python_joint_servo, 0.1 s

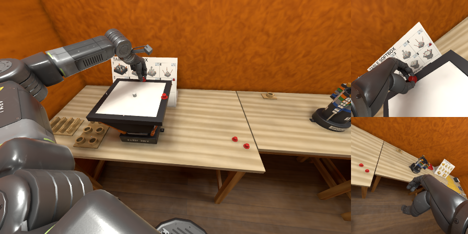R joints 104 74 -71 121 -99 88 -135, 413 -318 1142, 0 0 -100, 100 0 0, 50, tips 15 14 125, 24 79 125, 6 79 125, -10 40 66, -21 39 60. L joints 117 73 -111 86 74 -62 41, 531 510 1048, 2 0 -100, -92 -39 -2, 9, tips 15 -36 124, 25 -60 125, 6 -58 124, -10 -43 56, -22 -42 51. Torso joints 301. Base. Head 30 43. Camera 77 41 1395, 60 37 -71, 50 -86 -2
right.servo_j([1.810, 1.300, -1.244, 2.108, -1.720, 1.541, -2.348])
right.gripper.move(0.050)
right.move_thumb(0.015, 0.014, 0.125)
right.move_index(0.024, 0.079, 0.125)
right.move_middle(0.006, 0.079, 0.125)
right.move_ring(-0.010, 0.040, 0.066)
right.move_little(-0.021, 0.039, 0.060)
left.servo_j([2.034, 1.266, -1.939, 1.506, 1.286, -1.090, 0.708])
left.gripper.move(0.009)
left.move_thumb(0.015, -0.036, 0.124)
left.move_index(0.025, -0.060, 0.125)
left.move_middle(0.006, -0.058, 0.124)
left.move_ring(-0.010, -0.043, 0.056)
left.move_little(-0.022, -0.042, 0.051)
torso.move(0.301)
base.move(0.000, 0.000, 0.000)
head.move(0.530, 0.758)

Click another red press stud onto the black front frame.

right.servo_j([1.811, 1.295, -1.245, 2.105, -1.721, 1.543, -2.347])
right.move_thumb(0.015, 0.015, 0.125)
left.servo_j([2.010, 1.265, -1.951, 1.502, 1.285, -1.071, 0.712])
left.gripper.move(0.000)
left.move_thumb(0.016, -0.051, 0.119)
left.move_index(0.023, -0.053, 0.123)
left.move_middle(0.006, -0.053, 0.122)
left.move_little(-0.021, -0.041, 0.051)
